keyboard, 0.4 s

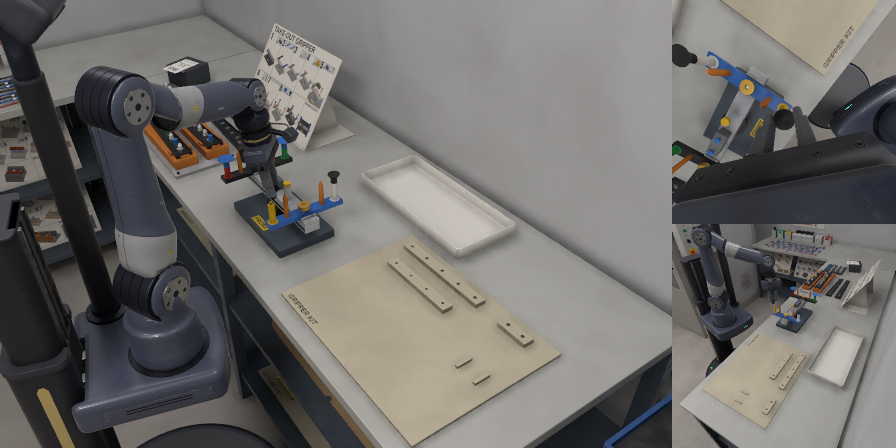R -165 757 1178, 16 99 -2, -13 0 -99, 28. Camera 972, -2 59 81, 100 3 0

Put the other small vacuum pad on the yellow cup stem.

> a9 f8 w10 x27
